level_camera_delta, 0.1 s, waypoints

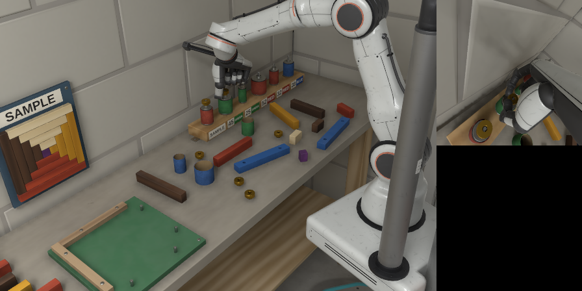R -24 734 1458, -13 99 5, 31 0 95, 0, tips 27 51 153, 33 82 156, 9 64 89, -14 61 79, -31 59 72. Base. Camera 832, -3 54 84, 100 5 0

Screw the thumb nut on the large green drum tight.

R508500500500506500499t500519491i497480488m500500500r500500500l501499501 B500500500
